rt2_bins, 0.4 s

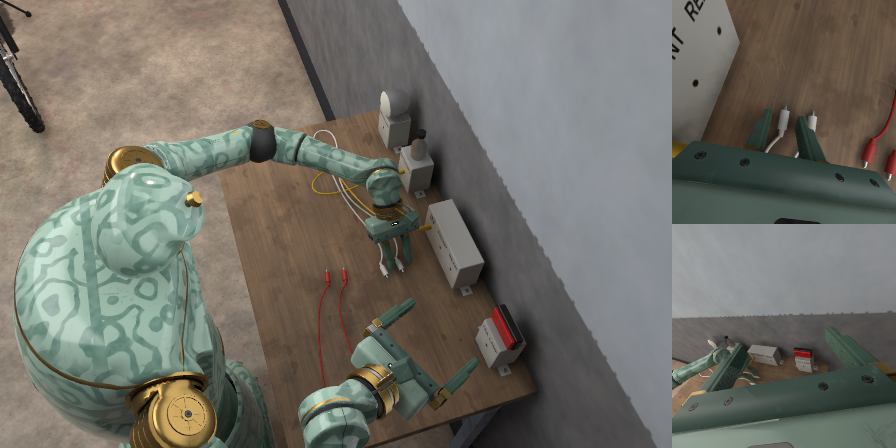R 480 -259 433, 88 41 -25, 41 -91 -4, 110. L 593 84 19, 5 -57 -82, -100 -8 -1, 34. Base. Camera 241 -530 1226, 17 52 -84, 95 -30 0

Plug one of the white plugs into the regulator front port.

0 128 128 128 128 128 128 0 129 128 127 128 128 128 177 128 128 128
